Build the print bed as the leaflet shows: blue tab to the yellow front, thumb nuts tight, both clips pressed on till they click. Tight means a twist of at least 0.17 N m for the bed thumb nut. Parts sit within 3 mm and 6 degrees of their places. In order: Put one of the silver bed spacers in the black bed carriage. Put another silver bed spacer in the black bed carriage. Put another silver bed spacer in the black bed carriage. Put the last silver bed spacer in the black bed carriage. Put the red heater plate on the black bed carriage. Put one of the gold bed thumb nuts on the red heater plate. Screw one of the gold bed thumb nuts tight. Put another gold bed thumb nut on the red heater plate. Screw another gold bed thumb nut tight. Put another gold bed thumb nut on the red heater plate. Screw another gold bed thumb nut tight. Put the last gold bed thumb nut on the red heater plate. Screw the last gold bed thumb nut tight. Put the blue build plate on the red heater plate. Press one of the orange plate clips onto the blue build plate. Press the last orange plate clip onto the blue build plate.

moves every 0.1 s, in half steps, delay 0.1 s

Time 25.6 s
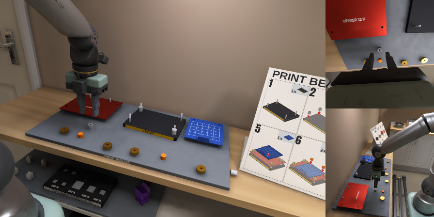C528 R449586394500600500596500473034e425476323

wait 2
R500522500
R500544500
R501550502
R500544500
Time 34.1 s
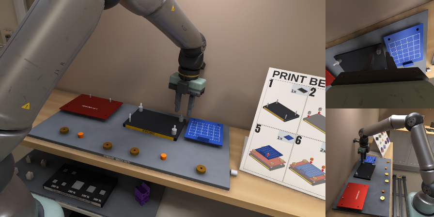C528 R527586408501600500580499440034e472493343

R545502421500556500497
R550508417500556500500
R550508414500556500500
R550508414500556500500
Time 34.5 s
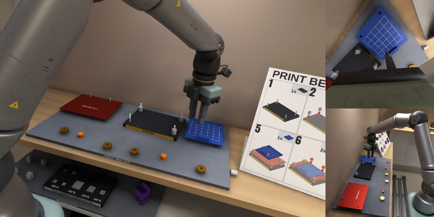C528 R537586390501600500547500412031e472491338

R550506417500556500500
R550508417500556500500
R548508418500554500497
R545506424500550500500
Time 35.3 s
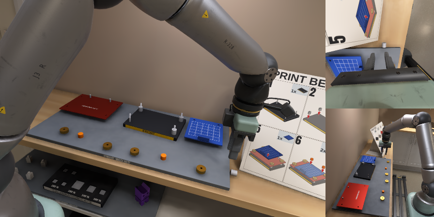C528 R555589358500600500475500403028e478493330

R510502484500510500500
R503502492500506500500
hold
R500500500
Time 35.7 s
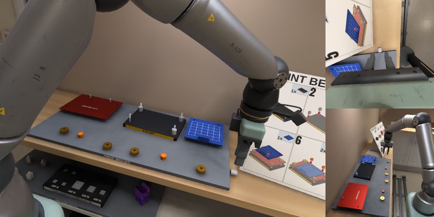C528 R557589355500600501468500405028e478494330

hold
hold
R500522500500496500500
R500544500499492498500
R501552502497492500500
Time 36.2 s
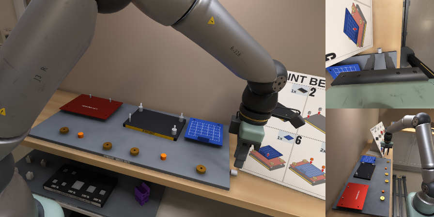C528 R557594355500600500471500404028e480495331

R501544502500492500500
R500534500500494500500
R500520500
R501508502500498500500
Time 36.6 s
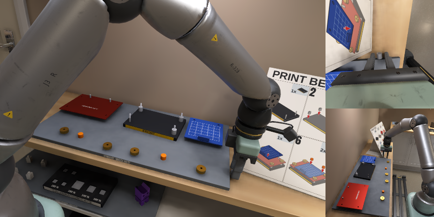C528 R557601355500600499475499403028e483497332

R500502500
hold
R500500500500500500472
hold
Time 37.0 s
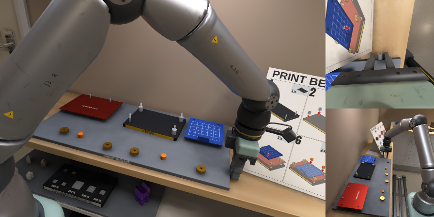C528 R557602355500600500476500403026e483497331

hold
hold
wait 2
R497472500500502500500
R492448499500506500500
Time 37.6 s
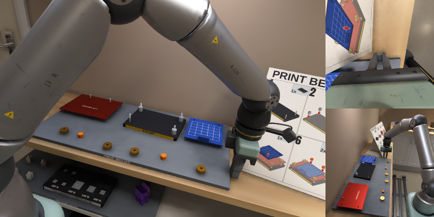C528 R557600355500600499475499403014e482497331

R478456496500518500500
R465482493500530500500
R459500493502532499500
R464510492500530500500
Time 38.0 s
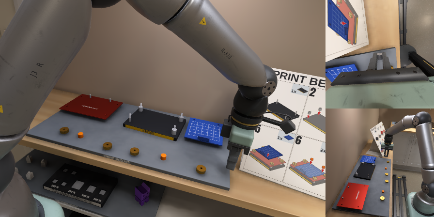C528 R551594354501600500458500409014e475491331

R479520494501518502500
R492526499
R500520500
R500510500
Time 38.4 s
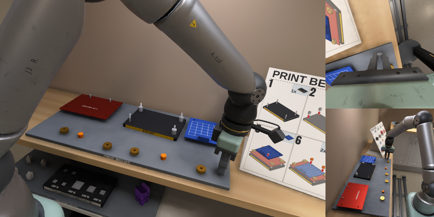C528 R548598354500600501450501413014e474491331

hold
hold
R500500500499500498514
hold
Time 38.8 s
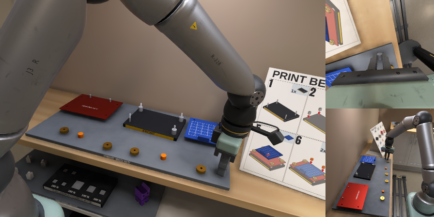C528 R548599353500600500450500413015e474491331

hold
hold
R500500500501502504500
R498500501506502513500
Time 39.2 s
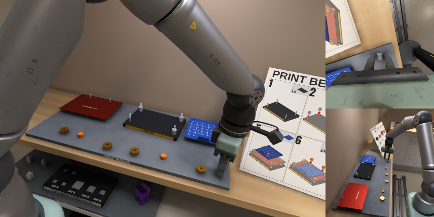C528 R548599353500600500450500413028e475492331

R498500501513500524500
R498498501517500528500e543524473
R498498501518500530500
R498498501518500530500
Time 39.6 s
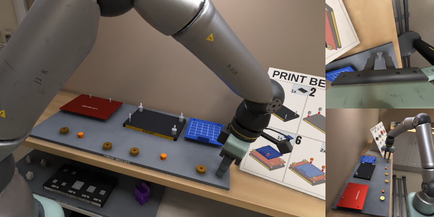C528 R547598354480597511450500414028e483496327

R498498501518500530500
R498498501517500528500
R500498500517500528500
R498498501516500531500
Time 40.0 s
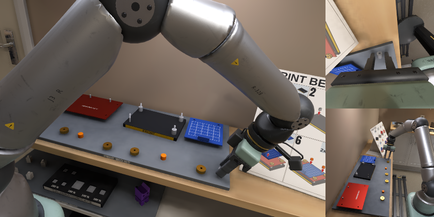C528 R547598354460589523450500413028e492504323

R499500498516500531500
R500500500515500527500
R500500500514500522500
R498500501510500518500
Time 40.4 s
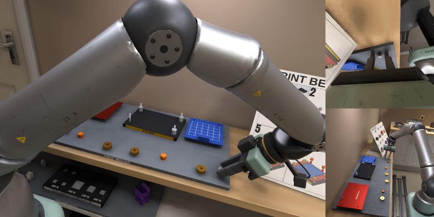C528 R547597354443575533450500413028e501513320

R500500500506500513500
hold
hold
hold
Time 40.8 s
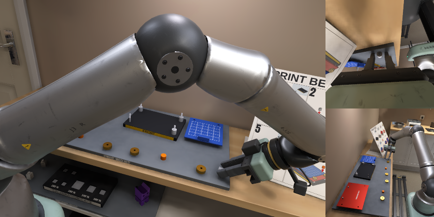C528 R547597354439571535450499413028e503516319

R500500500500500500472
hold
hold
hold
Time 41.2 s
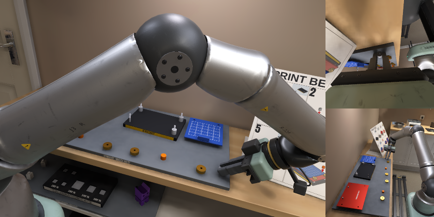C528 R547597354439571535450499413014e503516319

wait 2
R503474500492500485500
R504446499485500468500
R496432501480498459500
R488440508476498457500
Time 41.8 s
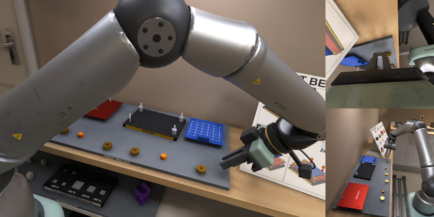C528 R547588354454584527450501413014e492504322

R466458527476498457500
R439478545479498460500
R425494554480498462500
R424500556481498463500
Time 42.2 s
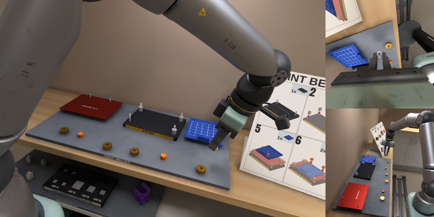C528 R536582363482598511452501412014e469488328

R422500557481498463500
R422500557481498463500
R420498557480498465500
R422498557481498466500
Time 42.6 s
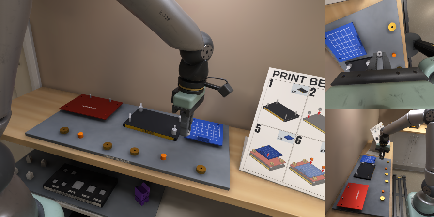C528 R518582375510599496454501411014e448480331

R422498557483498465500
R422498557481500463500
R421496558481500463500
R421496558481500466500
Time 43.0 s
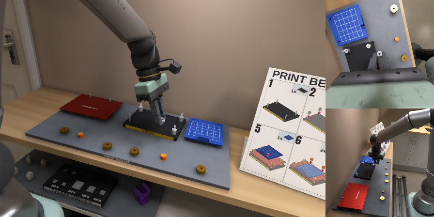C528 R501582388537592483455501411014e439479334

R420496557481498466500e496510544
R422496557483498465500e500514555
R431500552484500466500
R440506544486500472500
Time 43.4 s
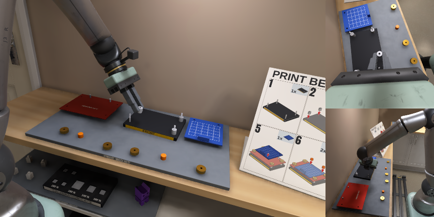C528 R484581400559576472457501410014e438482346

R466512525492500485500
R490514506
R502512499500500500500
R500508500
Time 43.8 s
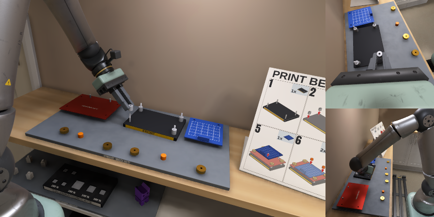C528 R480584404564571470457500410014e438484352

hold
hold
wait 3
R500502500
R500506500
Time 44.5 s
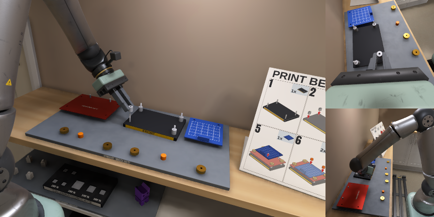C528 R480584404564571470457500410014e438484352

R500510497
R500510497
R500510500498500501500
R498510501
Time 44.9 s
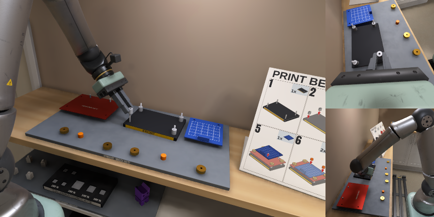C528 R480586403564571469457500410014e439485354

R500510500
R500510500
R502512499
R502510499
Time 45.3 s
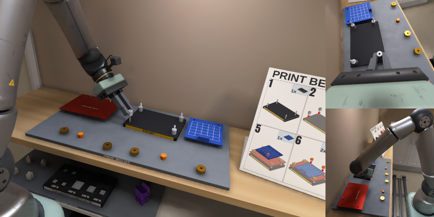C528 R480589403563571469457500410014e439486355

R502510499
R502512499
R502512499
R502510499
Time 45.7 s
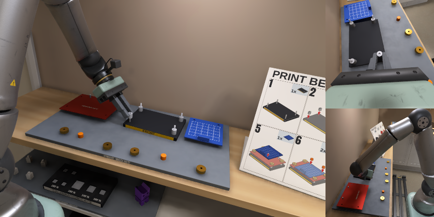C528 R480591403564571469457500410014e440486356

R502510499
R502510499
R502510499
R502512499
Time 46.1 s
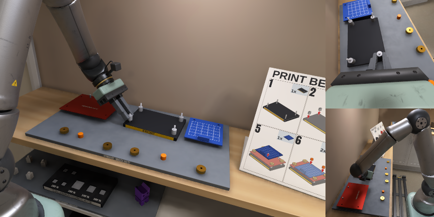C528 R480593403564571469457500410014e440487358

R502510499
hold
hold
R502500499500500500520
hold
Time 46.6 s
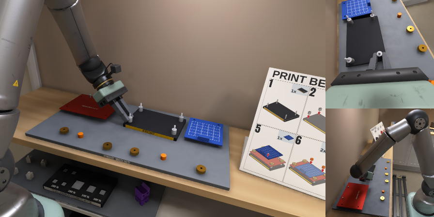C528 R480594403564571469457500410014e440488358

hold
hold
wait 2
R500482503497480508500
R500464506492462518500
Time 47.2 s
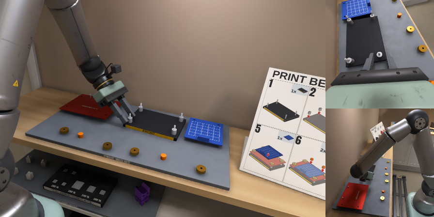C528 R480594403563571470459499409034e440486356

R495458507490456522500
R492464512488454523506
R488470516488454523500
R480478523490454522510
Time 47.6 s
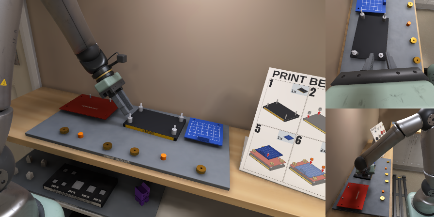C528 R479585405558580485493487401040e437481343

R471488533490454522500
R463496540490454522511
R460502545490456522500
R457504548490456525511
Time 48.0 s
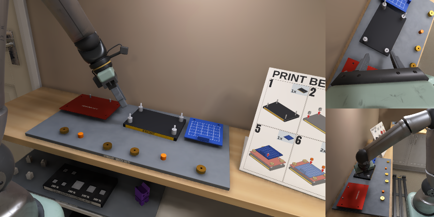C528 R472583413547588498530482406061e436480341

R457504548490456525500
R456504547490454522511e524508516
R454504545490454522500
R456504544488454523511
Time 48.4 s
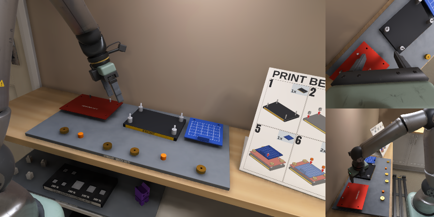C528 R462584424531595504563483424083e441482345

R454504545490454522500
R456502544491456524509
R459502541491460521500
R464502534492464518505
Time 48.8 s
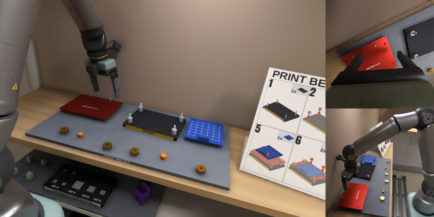C528 R452584433512599504586491451103e448486352

R468502528493470517500
R479502521495476512500
R486502515497484508500
R489500509498492504500
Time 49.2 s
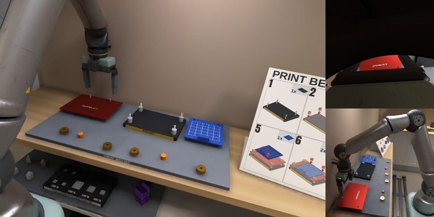C528 R446585439502600500596499471108e452490357

hold
R498500501500498500500
hold
hold
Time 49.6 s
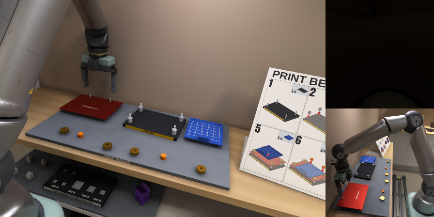C528 R445585440500600500596500473108e453490357

hold
R500522500
R500542503501500502500
R501546504
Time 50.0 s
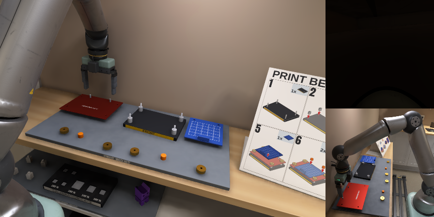C528 R445589440500600500596500473108e453491359

R500536503
R500526500
R500516500
R500506500
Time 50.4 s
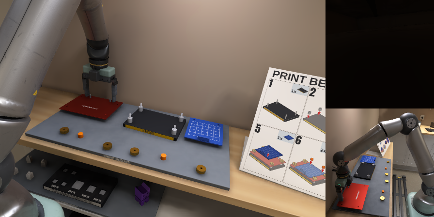C528 R446595441500600500596500473108e455493362

hold
R500500500500498500460
R500500500500498500460
R500500500500500500460
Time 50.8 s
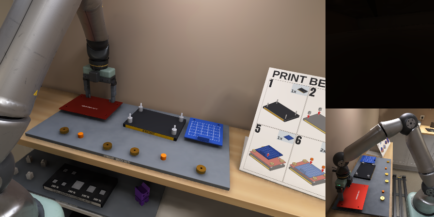C528 R445595441500600500597500474093e454493362

R500502500500500500490
R500500500500500500490
R500500500500500500490
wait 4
R502472499497500500500e502496490
R509444498496502501500e500490482
